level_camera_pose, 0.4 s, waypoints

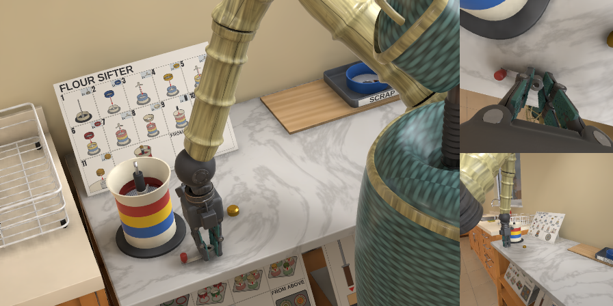R -177 1182 1287, 0 100 1, 93 0 38, 19. Camera 1208, -6 58 81, 99 11 0
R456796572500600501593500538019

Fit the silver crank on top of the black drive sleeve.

R455755572500600501593500538015
